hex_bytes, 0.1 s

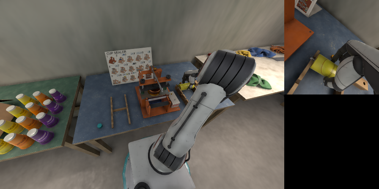R 397 607 609, 3 99 -11, -24 11 96, 31, tips 22 30 176, 22 103 178, 9 62 95, -14 58 85, -30 58 76. Base. Head -15 50. Camera 658, 0 77 64, 100 0 0

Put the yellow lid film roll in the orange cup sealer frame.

806802792800800800E258008008008008008008008027ED80A8067F1800800800800800800800800
